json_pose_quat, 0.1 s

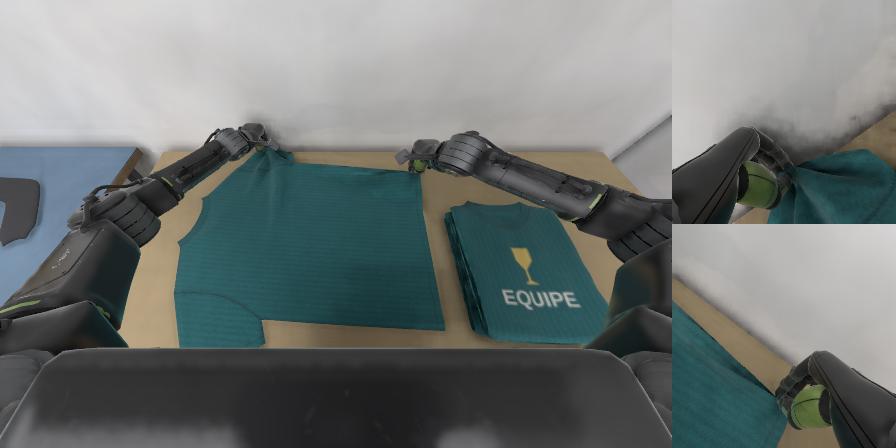R 562 -220 91, 18 -1 -98, 98 0 18, 0, tips 15 50 120, 19 59 126, 3 57 126, -12 51 122, -28 53 109. L 735 250 31, 36 1 -93, -93 2 -36, 0, tips 16 -46 121, 22 -60 125, 4 -58 125, -12 -53 122, -27 -55 110. Base. Head 0 57. Camera 93 0 547, 54 0 -84, 0 -100 0
{"right": {"position": [0.562, -0.220, 0.091], "rotation": [0.067, 0.705, 0.703, 0.062], "gripper": 0.000, "thumb": [0.015, 0.050, 0.120], "index": [0.019, 0.059, 0.126], "middle": [0.003, 0.057, 0.126], "ring": [-0.012, 0.051, 0.122], "little": [-0.028, 0.053, 0.109]}, "left": {"position": [0.735, 0.250, 0.031], "rotation": [0.133, -0.689, 0.701, -0.127], "gripper": 0.000, "thumb": [0.016, -0.046, 0.121], "index": [0.022, -0.060, 0.125], "middle": [0.004, -0.058, 0.125], "ring": [-0.012, -0.053, 0.122], "little": [-0.027, -0.055, 0.110]}, "base": [0.000, 0.000, 0.000], "head": [0.000, 1.001]}

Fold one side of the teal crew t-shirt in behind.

{"right": {"thumb": [0.021, 0.076, 0.104], "index": [0.019, 0.036, 0.115], "middle": [0.005, 0.045, 0.120]}, "left": {"position": [0.739, 0.252, 0.033], "rotation": [0.155, -0.703, 0.680, -0.141], "thumb": [0.018, -0.066, 0.111], "index": [0.020, -0.043, 0.119], "middle": [0.005, -0.050, 0.121], "ring": [-0.012, -0.053, 0.121]}, "head": [-0.001, 1.001]}
